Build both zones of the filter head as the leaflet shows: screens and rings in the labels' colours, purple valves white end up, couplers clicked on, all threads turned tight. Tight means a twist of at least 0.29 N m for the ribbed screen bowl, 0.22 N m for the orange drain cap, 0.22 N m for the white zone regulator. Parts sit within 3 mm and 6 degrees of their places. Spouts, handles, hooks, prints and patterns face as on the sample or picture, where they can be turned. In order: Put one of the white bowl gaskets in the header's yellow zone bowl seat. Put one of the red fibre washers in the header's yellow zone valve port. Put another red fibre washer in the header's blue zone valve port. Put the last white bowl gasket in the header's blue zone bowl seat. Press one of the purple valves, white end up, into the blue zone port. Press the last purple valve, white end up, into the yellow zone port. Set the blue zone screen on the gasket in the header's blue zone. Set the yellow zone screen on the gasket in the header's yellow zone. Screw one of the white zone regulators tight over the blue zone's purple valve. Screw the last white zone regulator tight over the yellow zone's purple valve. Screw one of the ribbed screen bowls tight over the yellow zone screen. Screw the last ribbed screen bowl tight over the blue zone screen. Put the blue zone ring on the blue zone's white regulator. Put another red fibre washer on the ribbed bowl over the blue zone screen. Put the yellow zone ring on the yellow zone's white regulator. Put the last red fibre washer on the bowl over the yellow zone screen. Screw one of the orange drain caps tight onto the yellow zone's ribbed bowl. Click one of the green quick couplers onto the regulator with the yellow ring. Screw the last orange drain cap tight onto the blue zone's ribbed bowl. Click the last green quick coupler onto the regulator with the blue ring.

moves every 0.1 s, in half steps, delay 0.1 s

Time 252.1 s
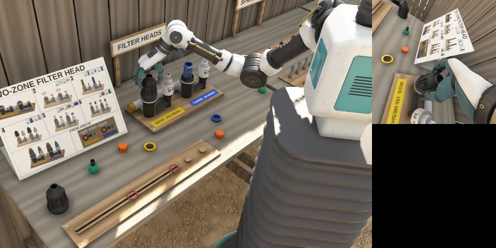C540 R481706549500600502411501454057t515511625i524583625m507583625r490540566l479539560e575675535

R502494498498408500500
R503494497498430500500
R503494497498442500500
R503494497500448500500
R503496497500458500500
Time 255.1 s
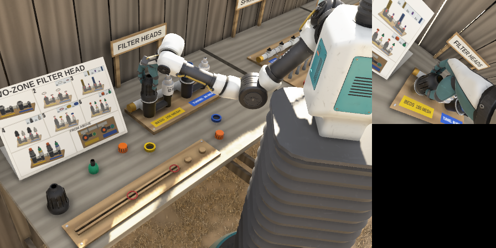C540 R481706549500600500439500579046t516516624i525577626m506578625r490542557l478541551e570681509

R504498499502608500500
R504498499500602498500
R504498499500590498500
R504496499500570500500
R506496499500552500500
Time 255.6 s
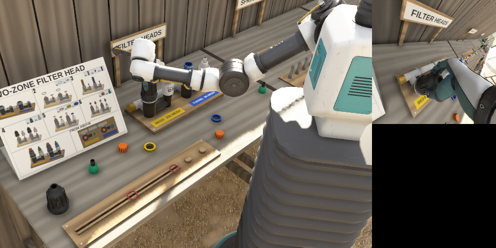C540 R480706549501600500529500596046t516516624i525577626m506578625r490542556l478541551e551664505

R504498499500546500500
R503498497498546500500t500531492i498485496
R505496497498534500500
R505496497500516500500
hold
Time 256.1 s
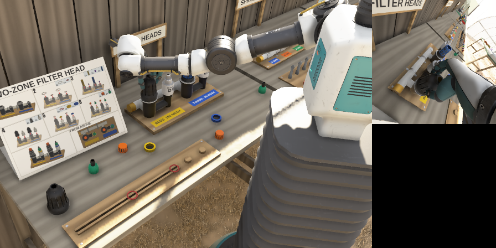C540 R481706549501600500565500576046t515516624i525576625m506578625r490542556l478541551e540647507

hold
R505494497500500500500
hold
hold
hold
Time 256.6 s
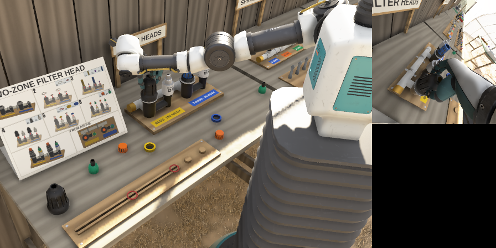C540 R480706549501600500567499574046t515516624i525576625m506578625r490542556l478541551e539645507

hold
R505496497498488500500t500517497i498492499m500491498
R505496497498476500500t500502500i500499500m500499500
R505498497498460500500t500498500i500502500m500502500
R503498495500444500500t499497500i500504500m500504500
R503498495500436500500t498495500i500505500m500506500r500499502l500499502
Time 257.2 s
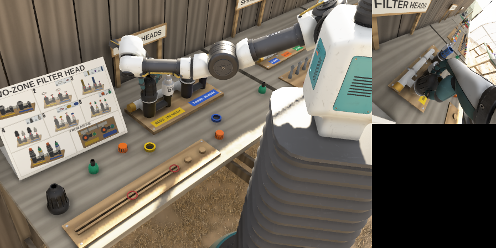C540 R481706549501600499555500583049t516514625i525577625m506578626r490542556l478541551e544654506

R502496498500426502500t498497500i499505500m500503500r500499504
R502496498500410502500t499499500i499502500r500499503l500498505
R502498498500400500500t500501500i499500500m500499500r500499506
R504498499500394500500t500502500
R504496499500390502500r500499504l501500502
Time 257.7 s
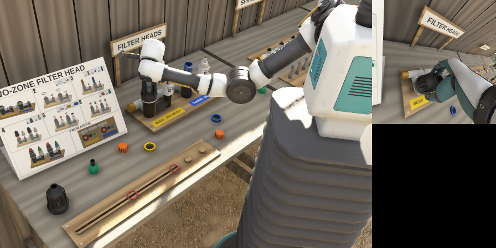C540 R481707549501600500484500599058t515510624i524583625m506583626r490541561l478539556e561674505

R502496498500392502500r500500502l501500502
R502496498500390500500r500500502
R502496498500388500500l500500502
R502496498498388500500
R502496498498390500500
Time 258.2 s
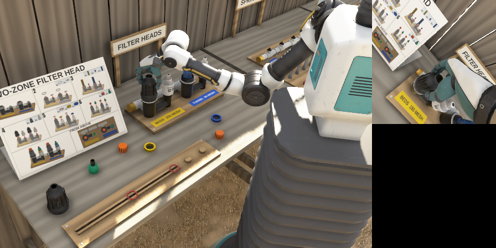C540 R481707549501600501408500538056t515512625i524582625m506582626r490540566l479539559e576683518

R503496497498390500500
R503496497498392500500
R502494500498392500500
R502494500498392500500
R502494500498402498500
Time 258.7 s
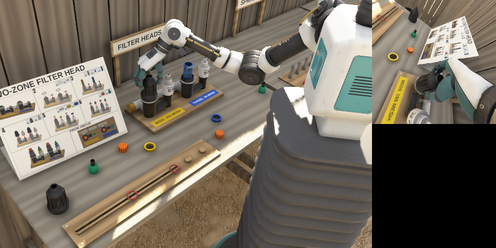C540 R481707549499600502418501442056t515512625i524582625m506582626r490540566l478539559e572673537

R504494499498424498500
R503494497498440500500
R503496497500448500500
R503494497500454500500
R503494497500472500500
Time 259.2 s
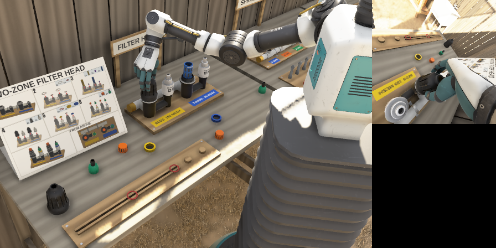C540 R481707549499600500474499403056t515512625i524582625m506582626r490540566l478539559e554656537

hold
hold
hold
hold
R502496498502504500500t500505500i500495500m500495500
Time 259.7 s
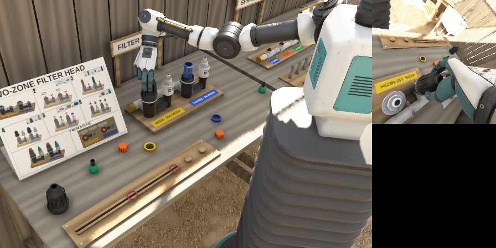C540 R481707549499600499486499401056t515512625i524582625m506582626r490540566l478539559e550650536

R501496496500510500500
R503496495500514500500i500495500m500499500
R503496497500518500500t501504500i500498500m500498499
R502496500500536500500t502516498i499493499m500492498r500500498l501500498
R502496498500554502500t503527494i499488498m500486496r500500497
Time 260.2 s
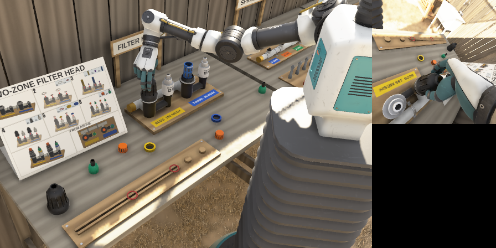C540 R481706549500600500477500403051t514514625i524579625m506581626r490540566l478539559e553654536

R503496497500564502500t503530493i498485498m500484496l501501497
R503496497500578500500t502530492i498483497m500483496r500500497
R501496496500594500500r500500497l501500498
R501496496500604500500l500500498
R501496496500608500500r500500497l500500498
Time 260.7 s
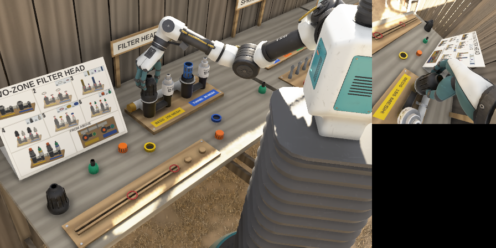C540 R481707549500600501423500437047t515517624i524578625m507579625r490540562l479540556e571672537

R500498498500610500500
R500498498500610500500r500501497l500501498
R500496498502610500500
R500496498502610498500
R500498500502610498500t503530492r500501498l500501498
